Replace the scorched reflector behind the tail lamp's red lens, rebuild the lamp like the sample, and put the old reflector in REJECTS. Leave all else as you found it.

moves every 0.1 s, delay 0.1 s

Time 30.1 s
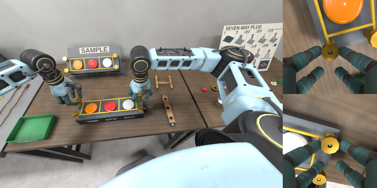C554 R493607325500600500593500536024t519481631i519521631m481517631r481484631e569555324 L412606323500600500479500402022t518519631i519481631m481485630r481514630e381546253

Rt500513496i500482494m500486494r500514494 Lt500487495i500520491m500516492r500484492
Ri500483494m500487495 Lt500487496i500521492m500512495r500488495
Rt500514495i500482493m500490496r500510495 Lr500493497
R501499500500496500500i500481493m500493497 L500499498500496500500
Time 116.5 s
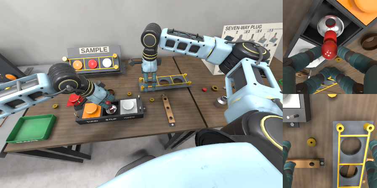C554 R505599350499600499488501599112t519434631i519566631m481566631r481434631e576550321 L457604320531591527433500575016t519515630i519483630m481496631r481505631e382549254

R564518539501500499500
R556532534
R540542524
R524542514 L499500499
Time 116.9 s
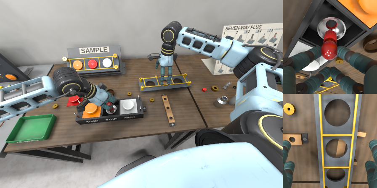C554 R528605364499600499488501599112t519434631i519566631m481566631r481434631e586553314 L457606320531591527433501575016t519515630i519483630m481496631r481505631e382550255

R510531506
hold
hold
R500502499
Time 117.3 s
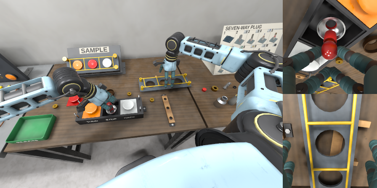C554 R532615367500600500488500599112t519434631i519566631m481566631r481434631e587555313 L457606320531591527433501575016t519515630i519483630m481496631r481505631e382550254

hold
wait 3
R499499498 L499500498
R498498498 L498500498
hold
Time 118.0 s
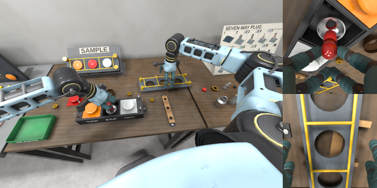C554 R532615367500600500488500599112t519434631i519566631m481566631r481434631e587555313 L457606320531591527433501575016t519515630i519483630m481496631r481505631e382550254

R498499498
Lt499467480i501549449
hold
hold
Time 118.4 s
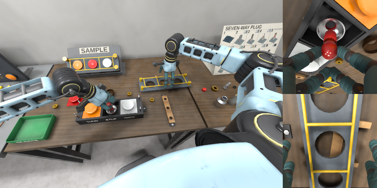C554 R532615367500600500488500599112t519434631i519566631m481566631r481434631e587555314 L457606320531591527433501575016t519515630i519483630m481496631r481505631e382550254

hold
hold
Lt500465479i501548451
L500502499498500502500
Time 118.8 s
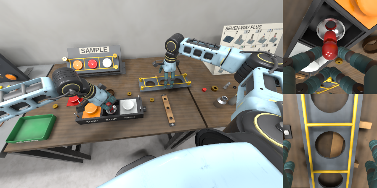C554 R531615367500600500488500599112t519434631i519566631m481566631r481434631e587555314 L457606320531591527433501575016t519516630i519484629m481496631r481505631e382550254

L500509501494500504500
L501515502492500505500
L501518501
L501517500
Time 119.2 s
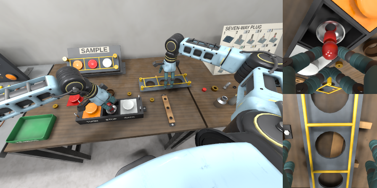C554 R531615367500600500488500599112t519434631i519566631m481566631r481434631e587555314 L457609320528594522433502575016t519516630i519484629m481496631r481505631e385551258

L499514499499500501500
L499510498
hold
hold
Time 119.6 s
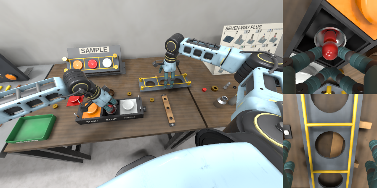C554 R531615367500600500488500599112t519434631i519566631m481566631r481434631e587555314 L457614320526594520433503574016t519516630i519484629m481496631r481505631e385552258

R500499499
hold
hold
L500505499
L500511499
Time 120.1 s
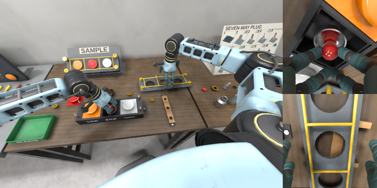C554 R531615367500600500488500599112t519434631i519566631m481566631r481434631e587555314 L457614320526594520433503574016t519516630i519484629m481496631r481505631e385552258

L500515499
L499518498
L499517498
Lt500462474i500547459
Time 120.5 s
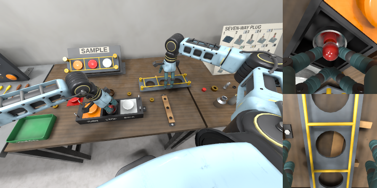C553 R531615367500600500488500599112t519434631i519566631m481566631r481434631e586555314 L456616321526594520433502575016t518517630i519485628m481496631r481505631e386553259

hold
L499513499
hold
hold
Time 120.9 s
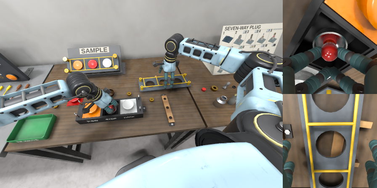C553 R531615367500600500488500599112t519434631i519566631m481566631r481434631e586555315 L456617321526595520433502574016t518515629i519483629m481496631r481505631e386554260

L499504499
L499498499
L499496499
hold
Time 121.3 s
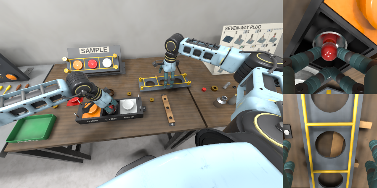C554 R531615367500600500488500599112t519434631i519566631m481566631r481434631e586555314 L456616320526595519433503574016t518515629i519483629m481496631r481505631e386553259

Lt501465476i500549457
hold
hold
hold
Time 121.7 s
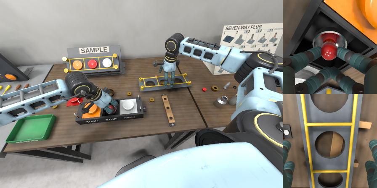C554 R531615367500600500488500599112t519434631i519566631m481566631r481434631e587555313 L457616320527594520433503575016t519515629i519483629m481496631r481505631e386553258

L500499498
L500501498t500472484i500542471m500540463r500460463
Lt500490496i500517494m500517491r500483491
L499500498t500501500i500499500m500499500r500501500
Lt500503500i500497500m500497500r500503500
L499498499t500504500i500495500m500495500r500505500
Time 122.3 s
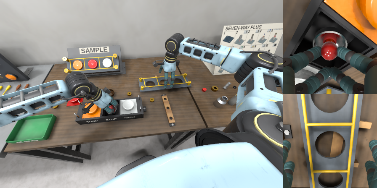C554 R532615367500600500488500599112t519434631i519566631m481566631r481434631e587555314 L457616320527594520433503575020t519517630i519481630m481494631r481507631e386553258

L499489499t500509501i500491501m500483500r500515500
L498477499500501501500t500509501i500491501
L490461502498505502500t500518501i500482501m500476500r500523500
L478452506497511505500t500516501i500483501m500479500r500521500
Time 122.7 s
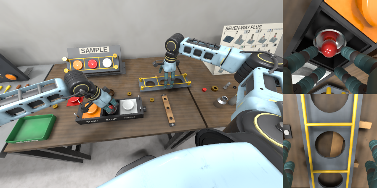C554 R532615367500600500488500599112t519434631i519566631m481566631r481434631e587555313 L456613320526594520433503575035t519525630i519474630m481482631r481518631e385552258

L460459512496514506500t500510500i500490500
L444473516495517507500t500503500i500497500
L432486520496517508500i500501500
L427494520496517508500
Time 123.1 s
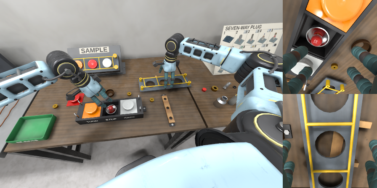C554 R531615367500600500488500599112t519434631i519566631m481566631r481434631e587555314 L443600325522597512446502584063t519539631i519460631m481462632r481538632e384546257

L425498521497517509500
L425500521497517509500
L425504521497518510500
L427510520498518510500
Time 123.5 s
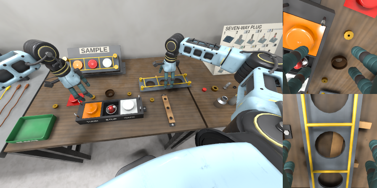C554 R532615367500600500488500599112t519434631i519566631m481566631r481434631e587555313 L420599332515599504463502593062t519539631i519461631m481462631r481538631e385546258

L435526517499517510500
L446541514499517510500
L463548509500515509500
L478545505500512508500
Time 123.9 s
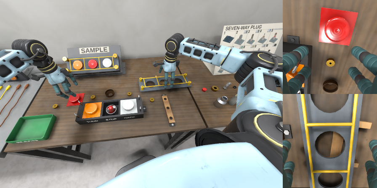C554 R532615367500600500488500599112t519434631i519566631m481566631r481434631e587555313 L400608338506600500481501598062t519539631i519461631m481462631r481538631e389550262

L490532501
L496518499501504504500
hold
hold
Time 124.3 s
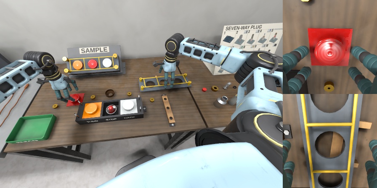C554 R532615367500600500488500599112t519434631i519566631m481566631r481434631e587555313 L396617339501600500490500599062t519539631i519461631m481462631r481538631e390553263

hold
L500500499
L500501499
L500508499500499500500
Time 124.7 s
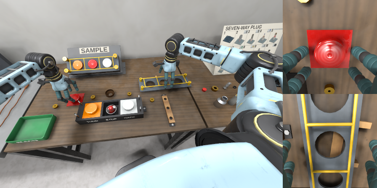C554 R532615367500600500488500599112t519434631i519566631m481566631r481434631e587555313 L396618339500600500490500599062t519539631i519461631m481462631r481538631e390553263

L500516499
L499520499
L499519498
L499513498
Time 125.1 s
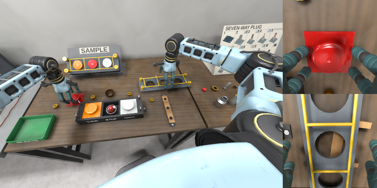C554 R532615367500600500488500599112t519434631i519566631m481566631r481434631e587555313 L396623339500600500489500599062t519539631i519461631m481462631r481538631e391555263

Lt500494500i500506500m500506500r500494500
Lt500488500i500512500m500512500r500488500
L500501498t500488500i500512500r500488500
Lt500497500i500504499m500504499r500496499
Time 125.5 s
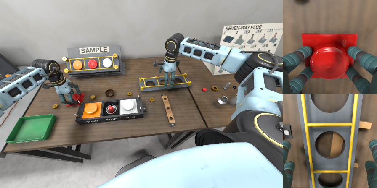C554 R532615367500600500488500599112t519434631i519566631m481566631r481434631e587555313 L396625339500600500489500599044t519530631i519469631m481469632r481530632e391556263

Lt500495499i500509498m500510498r500490498
L500500499t500490497i500517495m500518495r500483495
L500500499t500487497i500520495m500521494r500480494
Li500518495
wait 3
L500497498
L500490498
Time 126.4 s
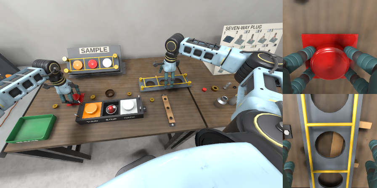C554 R532615367500600500488500599112t519434631i519566631m481566631r481434631e587555313 L396625339500600500489500599040t519528630i519472631m481471631r481529631e391556263

L501471498
Re499500501 L504451497501500501500e495475497
L512435494
L523428490501500501500
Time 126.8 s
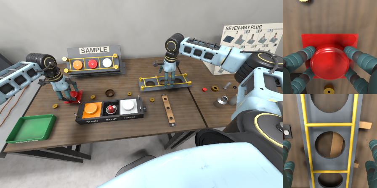C554 R532615367500600500488500599112t519434631i519566631m481566631r481434631e587554313 L397616339499600501489499599040t519528630i519472631m481471631r481529631e390553262

L538432484501500501500
L553442479501500501500
L565458475501500502500
L574473472
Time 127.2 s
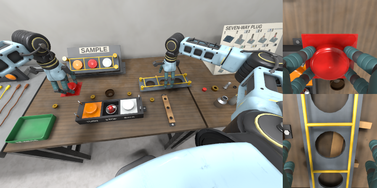C554 R532615367500600500488500599112t519434631i519566631m481566631r481434631e587554313 L412593333497600503489497599040t519528630i519472631m481471631r481529631e387540259

L579485470500501501500
L581494469500501501500
L580505469
L576517470501500501500
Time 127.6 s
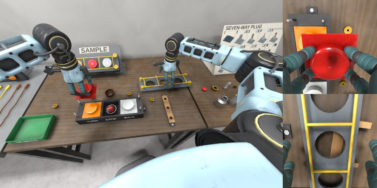C554 R532615367500600500488500599112t519434631i519566631m481566631r481434631e587554314 L436590324495600504490496599040t519528630i519472631m481471631r481529631e391537262

L561536475
L543550482501500500500
L525548489
L512536493
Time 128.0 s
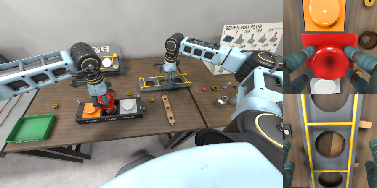C554 R531615367500600500488500599112t519434631i519566631m481566631r481434631e586554314 L452603318494600505490494599040t519528630i519472631m481471631r481529631e396542268

L505520496
L501509497500500500500
hold
hold
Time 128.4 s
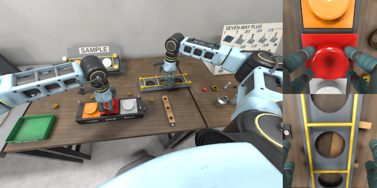C554 R531615367500600500488500599112t519434631i519566631m481566631r481434631e587554314 L454608317494600505490495599040t519528630i519472631m481471631r481529631e397544268

hold
L499503499500501500500
L499506498
L499508498
L500508498501501499500
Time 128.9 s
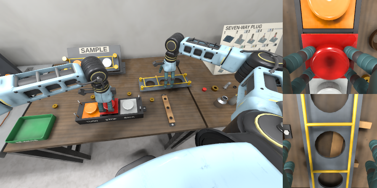C554 R531615367500600500488500599112t519434631i519566631m481566631r481434631e587554314 L454610317494600505490495599040t519528630i519472631m481471631r481529631e397545268

L500507499
L500505498
L501504497499500499500
L502503497
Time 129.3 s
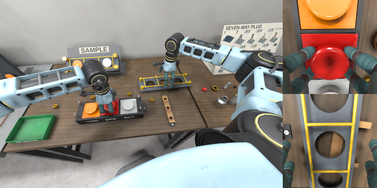C554 R531615367500600500488500599112t519434631i519566631m481566631r481434631e587554314 L454612317495600505491494599040t519528630i519472631m481471631r481529631e397546268

L501503497498500498500
L500503498497500497500
L499503499497500496500
L499503499497500496500
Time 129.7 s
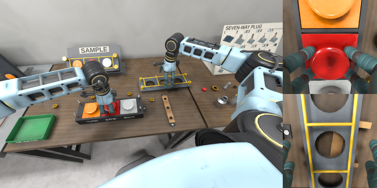C554 R531615367500600500488500599112t519434631i519566631m481566631r481434631e587554313 L454613317497600503491497600040t519528630i519472630m481471631r481529631e396547268

L499502500498500497500
L498502500
hold
hold
